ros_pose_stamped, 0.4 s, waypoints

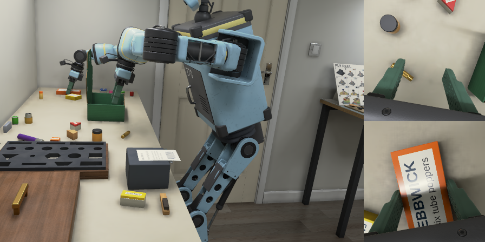R 649 -558 19, 31 -2 -95, -9 -100 -1, 61. L 443 109 138, 26 0 -96, 0 -100 0, 56. Base. Camera 530 1358 434, -27 -92 -28, -96 25 9
right_pose: {position: {x: 0.6487, y: -0.5583, z: 0.0190}, orientation: {x: 0.987, y: -0.043, z: 0.158, w: 0.002}}
right_gripper: {position: 0.0614}
left_pose: {position: {x: 0.4433, y: 0.1088, z: 0.1382}, orientation: {x: -0.991, y: 0.001, z: -0.132, w: 0.000}}
left_gripper: {position: 0.0561}
base: {forward: 0.0000, left: 0.0000, turn_left: 0.000}

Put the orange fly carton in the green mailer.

right_pose: {position: {x: 0.6487, y: -0.5583, z: 0.0480}, orientation: {x: 0.987, y: -0.043, z: 0.158, w: 0.003}}
right_gripper: {position: 0.0581}
left_pose: {position: {x: 0.4432, y: 0.1089, z: 0.1380}, orientation: {x: -0.991, y: 0.001, z: -0.132, w: 0.000}}
base: {forward: -0.0001, left: 0.0001, turn_left: 0.000}
